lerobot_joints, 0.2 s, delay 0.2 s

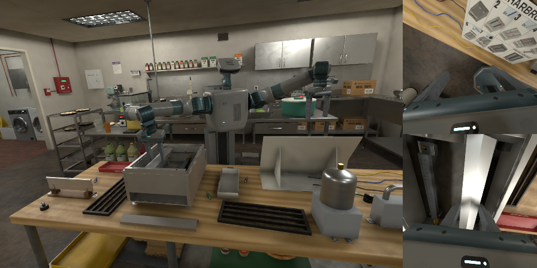R joints 113 87 -107 104 -77 105 -132, 403 -570 160, -22 12 -97, -49 -87 0, 54. L joints 129 51 -113 105 -65 92 -124, 547 317 311, 0 0 -100, 10 -99 0, 128. Torso joints 654. Base. Camera 1389 -623 553, -92 28 -27, 31 95 -6
{"right_j1.pos": 112.7, "right_j2.pos": 86.8, "right_j3.pos": -107.2, "right_j4.pos": 103.6, "right_j5.pos": -77.0, "right_j6.pos": 104.7, "right_j7.pos": -132.3, "right_grip.pos": 42, "left_j1.pos": 129.3, "left_j2.pos": 51.3, "left_j3.pos": -113.1, "left_j4.pos": 105.5, "left_j5.pos": -65.2, "left_j6.pos": 92.4, "left_j7.pos": -124.4, "left_grip.pos": 100, "t1.pos": 654.0, "forward.pos": 0.0, "left.pos": 0.0, "turn_left.pos": 0.0}

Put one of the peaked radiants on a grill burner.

{"right_j1.pos": 111.8, "right_j2.pos": 86.8, "right_j3.pos": -107.6, "right_j4.pos": 103.5, "right_j5.pos": -77.4, "right_j6.pos": 103.5, "right_j7.pos": -132.6, "right_grip.pos": 34, "left_j1.pos": 129.2, "left_j2.pos": 51.2, "left_j3.pos": -113.1, "left_j4.pos": 105.4, "left_j5.pos": -65.2, "left_j6.pos": 92.4, "left_j7.pos": -124.4, "left_grip.pos": 100, "t1.pos": 654.0, "forward.pos": 0.0, "left.pos": 0.0, "turn_left.pos": 0.0}
